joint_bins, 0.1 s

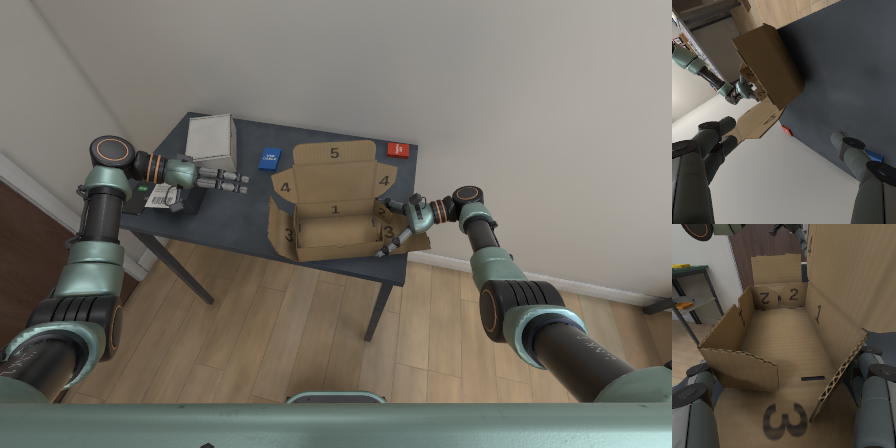R joints 34 9 42 76 -94 -17, 557 -103 810, -5 94 -34, 100 6 0, 126, tips 0 -80 143, 12 78 145, -12 75 146. L joints 30 26 73 83 -94 -115, 589 232 935, 16 -85 -51, 53 51 -68, 104, tips 0 61 146, 12 -60 147, -12 -60 147. Torso joints 694. Base. Head 0 55. Camera 126 1 1444, 57 0 -82, 0 -100 0

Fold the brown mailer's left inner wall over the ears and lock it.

128 128 128 128 128 128 251 128 128 128 128 128 128 128 128 128 120 129 133 133 134 153 212 128 128 128 128 128 128 128 128 128 128 128 128 128 128 128
